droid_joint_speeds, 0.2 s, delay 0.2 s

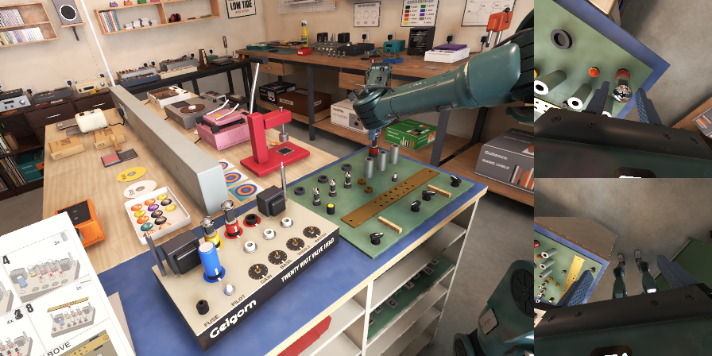R joints 102 12 -85 79 -80 100 -112, 481 -10 324, 0 0 -100, 0 -100 0, 110. L joints 54 45 -47 66 61 -94 76, 542 400 95, 0 0 -100, 91 -42 0, 46. Torso joints 499. Base. Camera -475 520 542, 82 24 -52, 21 -97 -12

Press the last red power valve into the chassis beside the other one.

[0.00, 0.00, 0.00, 0.00, 0.00, 0.00, 0.00, 0.00, -0.02, -0.01, 0.00, -0.02, -0.01, 0.03, -0.01, 0.58, 0.000, 0.000, 0.000, 0.00]
